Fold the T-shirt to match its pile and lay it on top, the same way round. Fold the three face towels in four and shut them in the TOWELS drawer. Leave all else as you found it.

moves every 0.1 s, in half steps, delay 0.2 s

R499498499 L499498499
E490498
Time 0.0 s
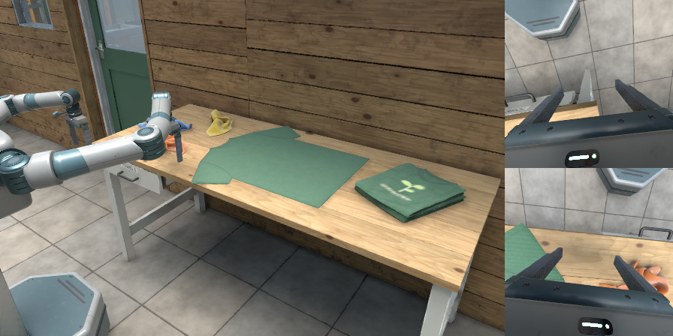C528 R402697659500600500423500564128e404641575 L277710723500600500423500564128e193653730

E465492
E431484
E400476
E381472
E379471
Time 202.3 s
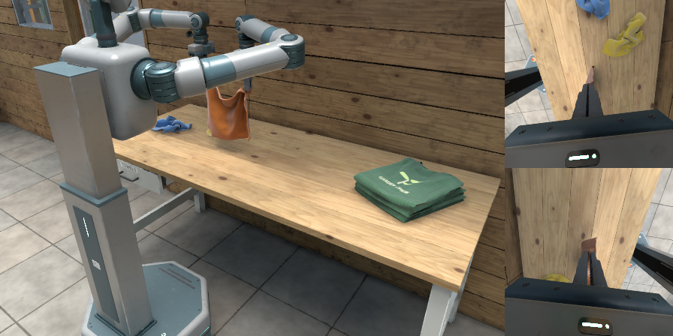C528 R493626673500600499440500420006e529570597 L442626711500600501561500580002e361558736

hold
hold
hold
hold
hold
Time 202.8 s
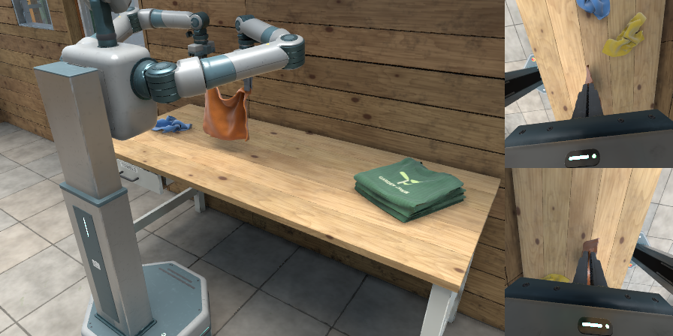C528 R493626673500600499440500420006e529570597 L442626711500600501561500580002e361558736

hold
hold
hold
hold
hold
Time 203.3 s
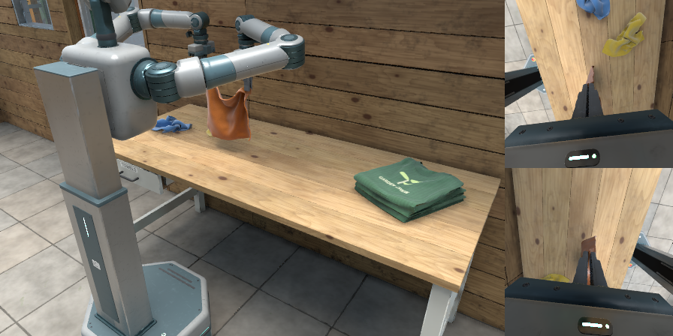C528 R493626673500600499440500420006e529570597 L442626711500600501561500580002e361558736

hold
hold
hold
hold
hold
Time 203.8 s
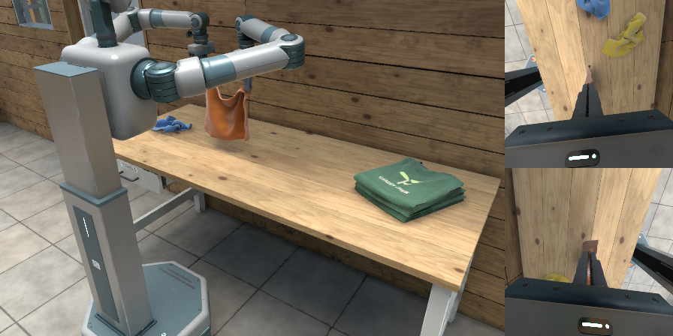C528 R493626673500600499440500420006e529570597 L442626711500600501561500580002e361558736

hold
hold
hold
hold
hold
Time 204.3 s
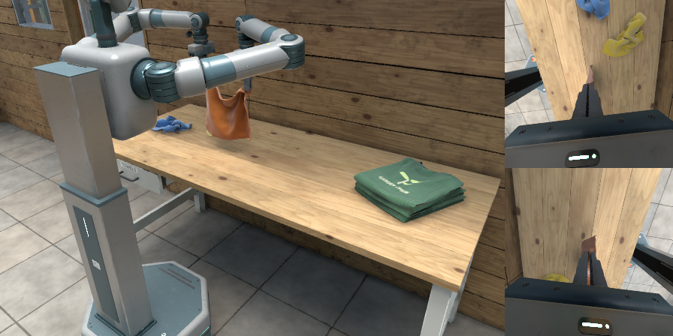C528 R493626673500600499440500420006e529570597 L442626711500600501561500580002e361558736

hold
hold
hold
hold
hold
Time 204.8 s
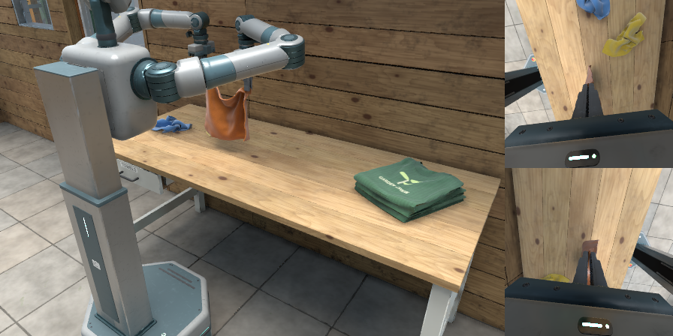C528 R493626673500600499440500420006e529570597 L442626711500600501561500580002e361558736

hold
hold
hold
hold
hold
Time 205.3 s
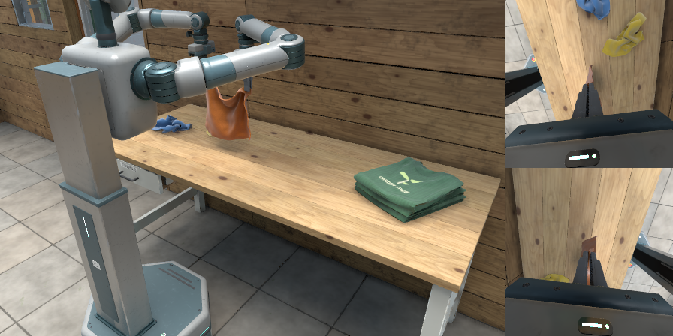C528 R493626673500600499440500420006e529570597 L442626711500600501561500580002e361558736

hold
hold
hold
hold
hold
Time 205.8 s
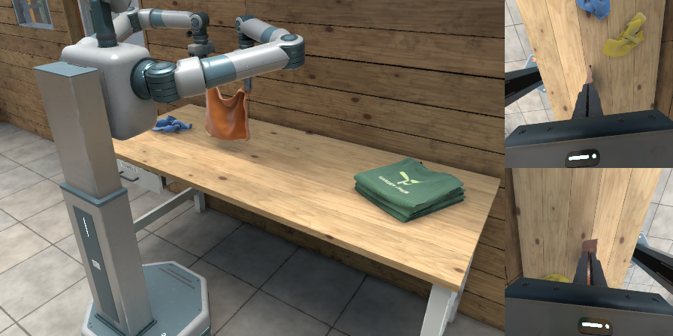C528 R493626673500600499440500420006e529570597 L442626711500600501561500580002e361558736

hold
R508500504 L500500511
R518500511 L503500522498500501500
R527502516 L507502532
R529502517 L508502535
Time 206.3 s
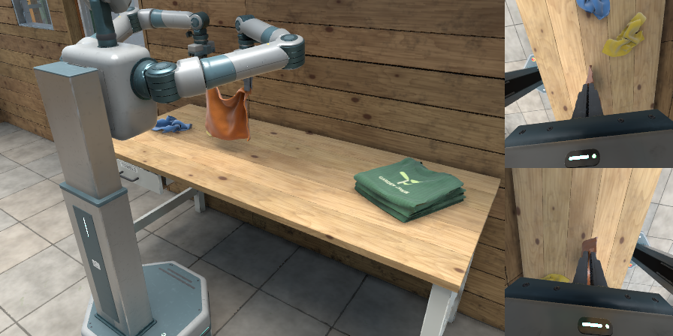C528 R494626673500600500440500420006e529570597 L442626712500600501561500580002e361559737

R532504519502502499500 L508502535499500498500e503506501
R531502517 L507502533
L504500524
R510498505
R503498501
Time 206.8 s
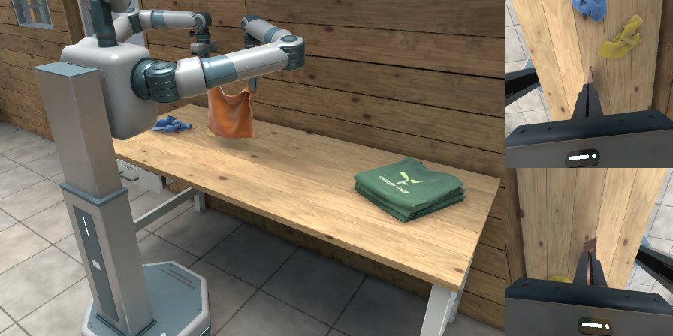C528 R500627677500600500439500420006e529571597 L444627719500600499560501580002e361560737

hold
hold
hold
hold
hold
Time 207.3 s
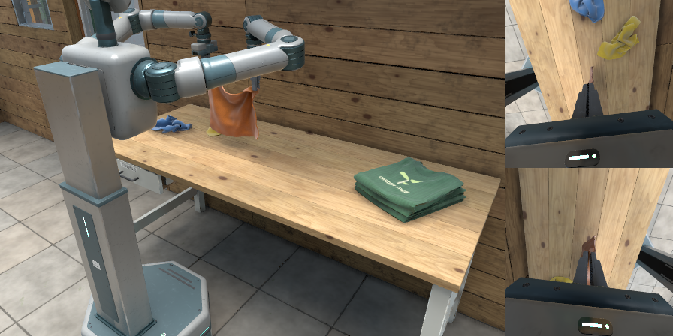C528 R501627677500600500439500421006e529571597 L444627720500600500560500580002e361560737

R497498499
hold
hold
hold
hold
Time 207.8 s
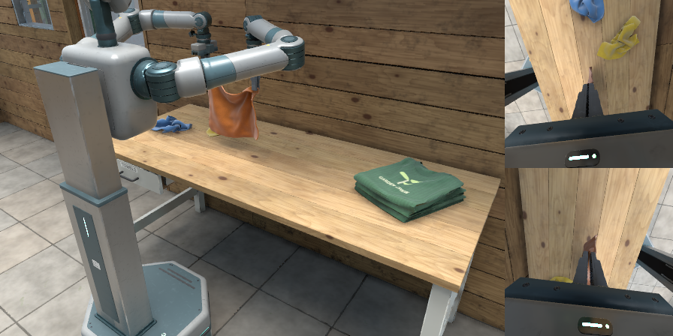C528 R501627677500600500439500421006e529571597 L444627720500600500560500580002e361560737

hold
hold
hold
hold
hold
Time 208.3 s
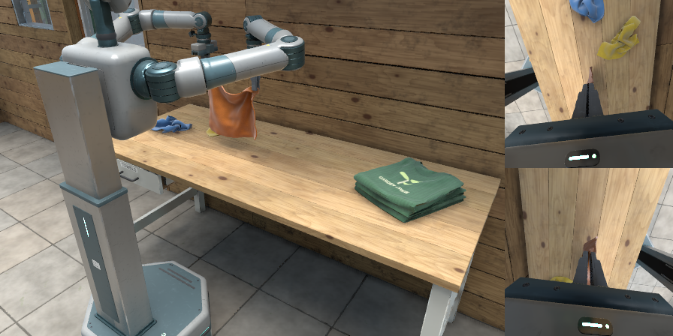C528 R501627677500600500439500421006e529571597 L444627720500600500560500580002e361560737

hold
hold
hold
hold
hold
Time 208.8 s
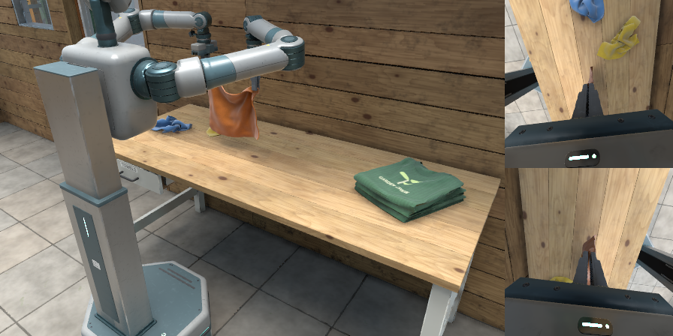C528 R501627677500600500439500421006e529571597 L444627720500600500560500580002e361560737

hold
hold
hold
hold
hold
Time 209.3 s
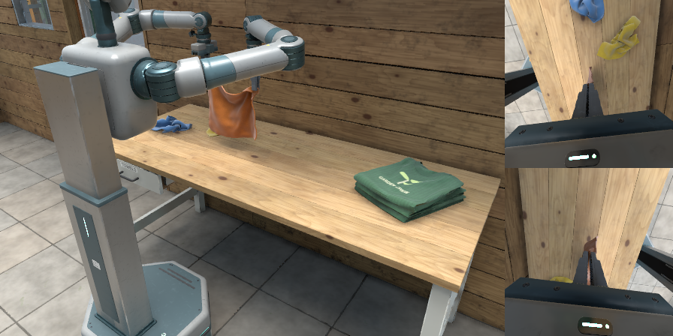C528 R501627677500600500439500421006e529571597 L444627720500600500560500580002e361560737

hold
hold
hold
hold
R499498498
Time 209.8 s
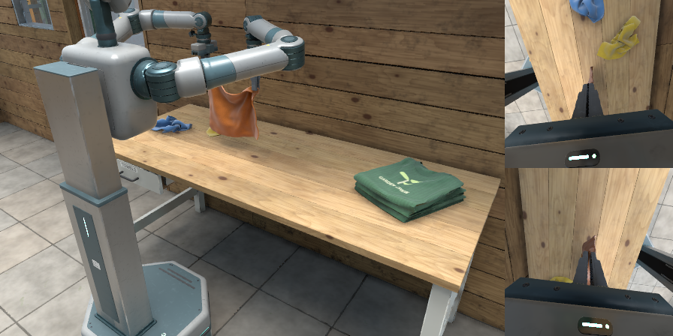C528 R501627677500600500439500421006e529571597 L444627720500600500560500580002e361560737

R501500497 L496500499
R502502495 L494502502
R502504495 L494504502
R502504495500498500500 L492506503
R502506495 L492506503
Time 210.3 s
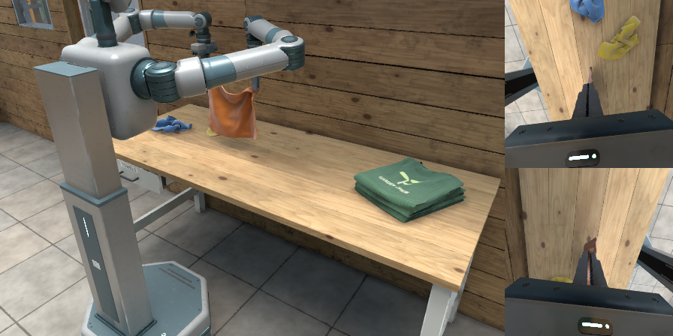C528 R502627677500600500439500421006e529572597 L444627720500600500560500580002e360560737

R504506494 L492504503
R504504494 L492504503
R504504494 L492504503
R504504494 L492504503
R502504495 L492504503
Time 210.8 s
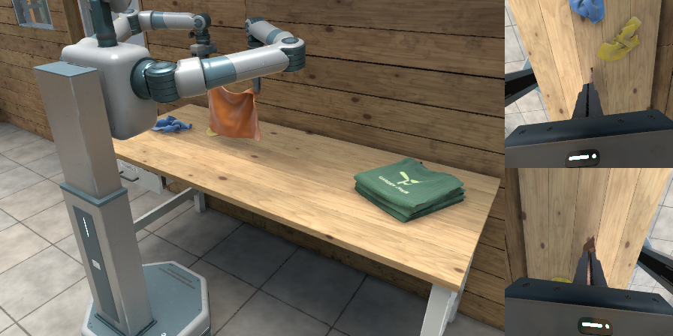C528 R503629676500600500440500420006e529573596 L443628721500600500560500580002e359561738

hold
hold
hold
hold
hold
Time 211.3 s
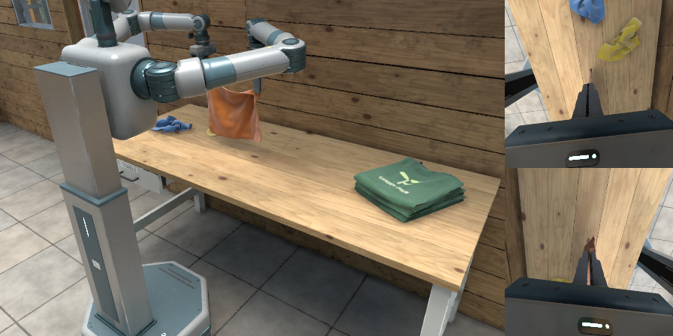C528 R503629676500600500440500420006e529573595 L442629721500600500560500580002e359561738

hold
hold
hold
hold
hold
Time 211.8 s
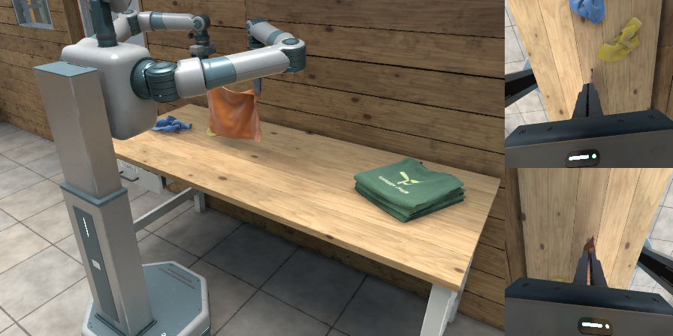C528 R503629676500600500440500420006e530573595 L442629721500600500560500580002e359561738

hold
R511510513 L510510516502500499500
R522522526e493506523 L519522531
R530538536 L525538542
R530548536 L525550542
R522556526 L519558529
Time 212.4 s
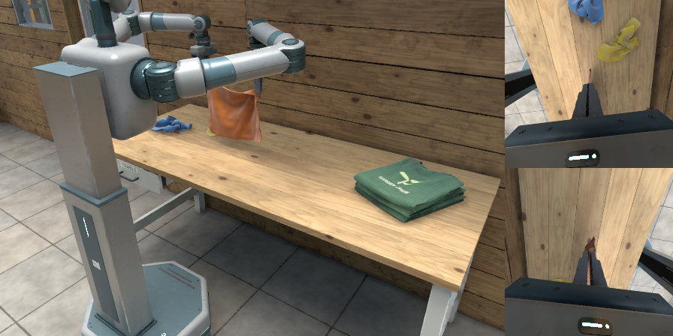C528 R506631678500600500440500420006e529574597 L444631724500600500560500580002e361564738

R510562511 L507562514e513534502
R495562493 L494562494
R483560476 L481558477
R473556465 L473556465
R469552460 L467552461
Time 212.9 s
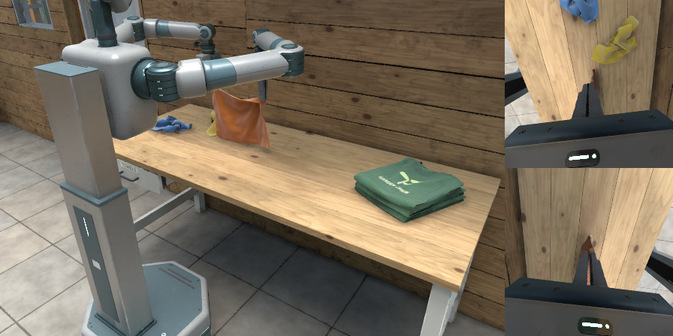C528 R509643682500600500440500420006e529580598 L447643728500600500560500580002e362570739

R466552457 L467552459
R466550457 L466552457
R466550457 L466552457
R464550457 L466550457
R465550455e505524479 L465550455e491526505
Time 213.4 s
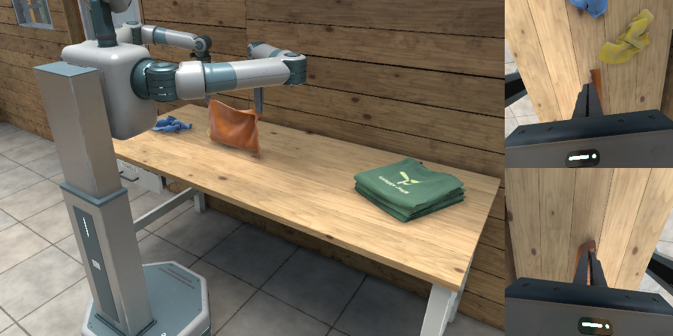C528 R503654674500600500440500420006e531586593 L441654721500600501560499580002e358575740

R463550454 L465550453e492522503
R463548454 L463548454e492522503
R463548454 L463548454
R465546453 L463546454
R463546454 L463548454
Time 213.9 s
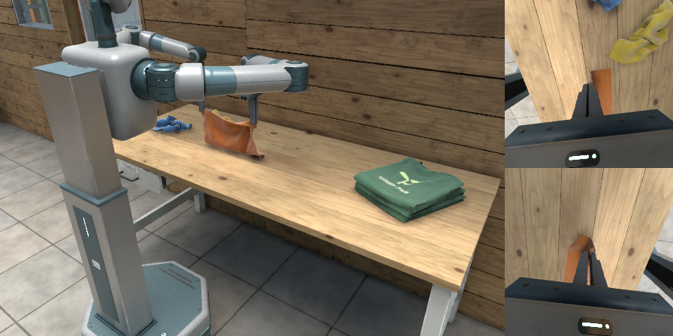C528 R496665665500600500440500420006e532591588 L435665712500600501560499580002e356580741

R463546454 L465548453
R463546454 L465546453
R465546453 L463546454
R462546452e500526481 L462546452
R462544452e499524484 L462546452
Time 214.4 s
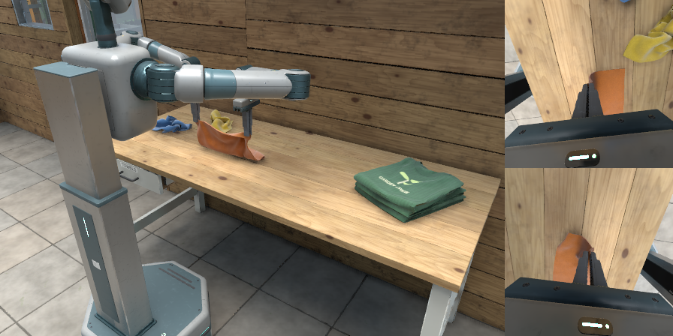C528 R490674656500600500440500420006e532597583 L428674703500600501560499580002e355586741

R462544452e499524484 L464546451
R462544452 L464546451
R461546450 L464544451
R462544452 L462544452
R461544450 L462544452
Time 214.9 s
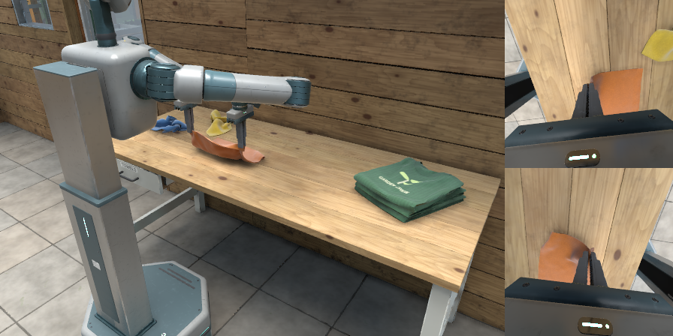C528 R483683647500600500440500420006e532602579 L421684694500600501560499580002e355593741

R462542452 L461544450
R462542452 L461542450
R460542451 L461542450
R461542450 L460542451
R460540451 L461542450
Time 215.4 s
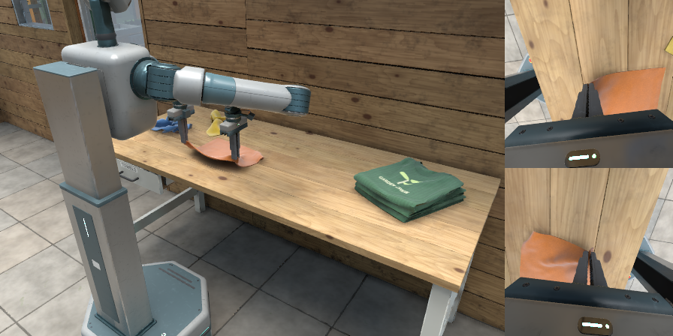C528 R476692638500600500440500420006e531609576 L414693684500600501560499580002e355602740

R461540450 L461542450e507542489
R459540449 L460542451
R461538450 L462538452
R471526466 L470526464
hold
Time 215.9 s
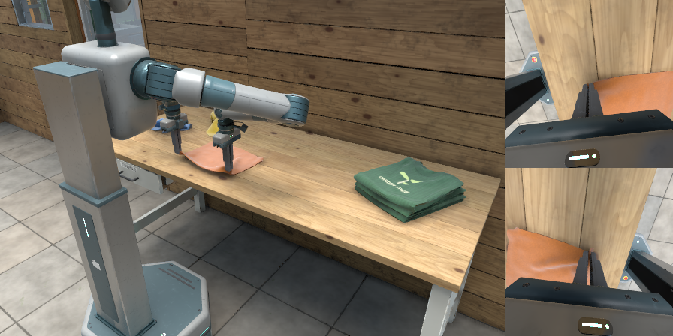C528 R468701628500600500440500420006e529616572 L406701675500600500560500580002e356611738

R493504492 L492504490
hold
hold
R497498499
hold
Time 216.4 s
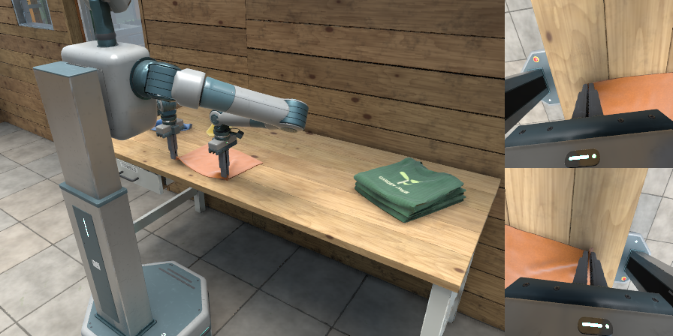C528 R466704624500600500440500420006e529618571 L404704671500600500560500580002e356613737

R501500496497502503500 L492500494498500501500
R501502491495502504500 L483502489495500504500
R504504488493502505500e505488496 L478504484493500505500
R504504488493500505500 L475504483493500505500
R504506488493500505500 L474504481493500505500
R504506488493500505500 L477504483493502505500
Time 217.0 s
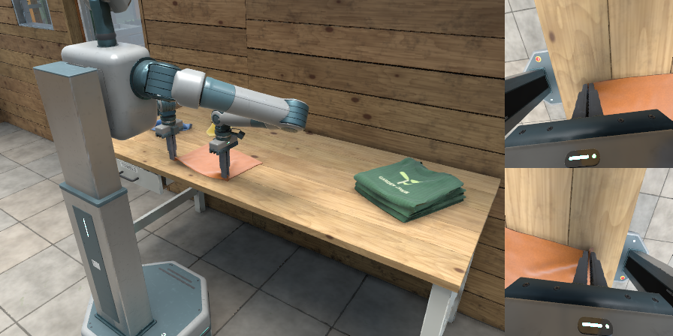C528 R466704623498600498439497420006e529617570 L402704670498600498560503580002e355614737

L482504485495502504500
hold
hold
hold
hold
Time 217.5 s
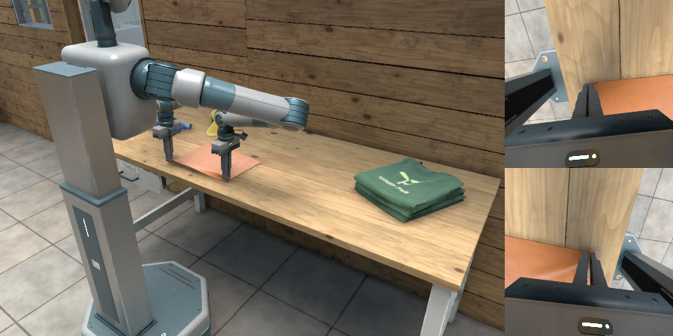C528 R467705622496600494440493421006e530616570 L399705667496600495560507580002e354615737

R502482499497500503500 L499478503495500504500
R503468501491500505500 L502458506492500507500
R506456506490500508500 L508444510488500508500
R510452509488500508500 L511440513487500511500
R513454514488500508500 L513442519487500511500
R514456516486500509500 L517444524487500511500
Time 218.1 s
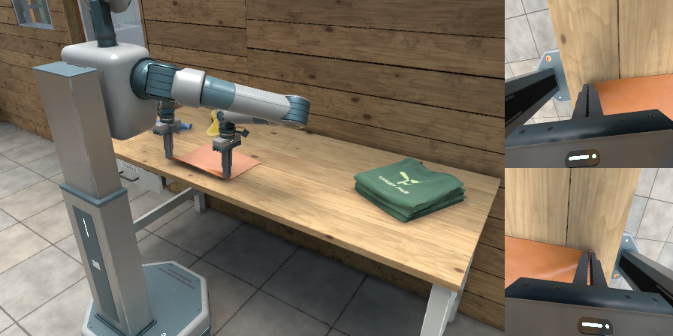C528 R468701622493599491440488421006e531612570 L399700668493599490560512579002e354609739

R516460522488500508500 L521448529488500508500
R517462526488500508500 L524452534488500508500e496456508
R521466529488500508500 L528458537488500508500e498460507
R523470528488500508500 L530464538488500508500e503468503
R526474531488500508500 L532470542488500508500e503474503
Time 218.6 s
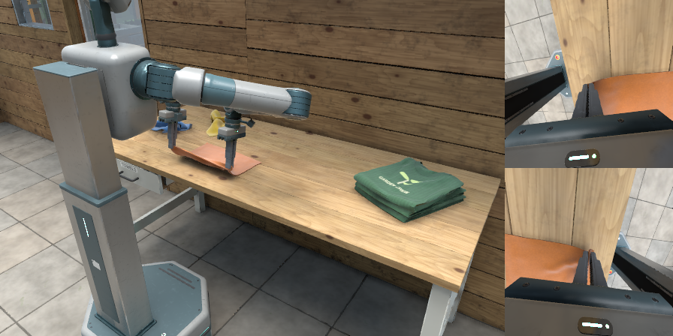C528 R471693626487598482441478422006e532607574 L403689673486597482559523578002e353600741

R526478533490500508500 L532472544490500508500
R526482533490500508500 L533478546490500508500
R527484535490500508500 L533480546490500508500
R527486535490498508500 L535484547490500508500
R527490535490498508500 L535488547490500508500
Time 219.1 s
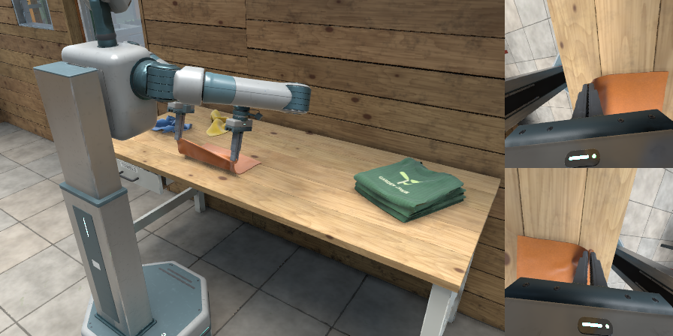C528 R476689633481595475442469424006e532605579 L410684682481595475557532576002e354596741

R527494535489500506500 L535492547490500508500
R527498535489500506500e493496541 L535498547492500507500
R528500537491500505500 L534502548492500507500
R527504535492500507500 L534508548492500507500
R527508535490500508500 L534512548490500508500
